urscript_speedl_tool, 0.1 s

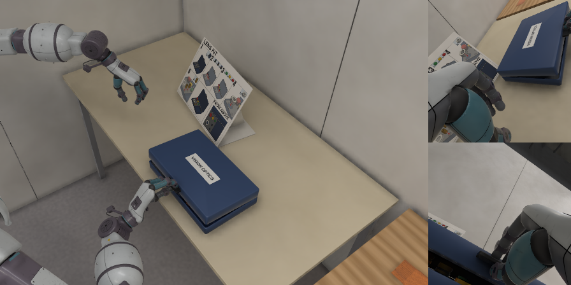R -137 1169 918, 76 27 59, 22 -96 15, 5, tips 22 43 153, 30 67 154, 6 69 154. L -314 1062 1273, 0 100 0, -99 0 17, 32, tips 21 -32 153, 30 -84 154, 6 -84 154. Base. Camera 1263, 1 72 70, 100 -2 0

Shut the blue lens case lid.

speedl(in_tool([-0.001, -0.014, 0.003, -0.09, 0.00, -0.01]), a=5) # right
rq_move(255) # right
set_thumb([0.000, 0.000, 0.000]) # right
set_index([0.000, 0.000, 0.000]) # right
set_middle([0.000, 0.000, 0.000]) # right
speedl(in_tool([0.000, 0.000, 0.000, 0.00, 0.00, 0.00]), a=5) # left
rq_move(185) # left
set_thumb([0.000, 0.000, 0.000]) # left
set_index([0.000, 0.000, 0.000]) # left
set_middle([0.000, 0.000, 0.000]) # left
set_base([0.000, 0.000, 0.00])
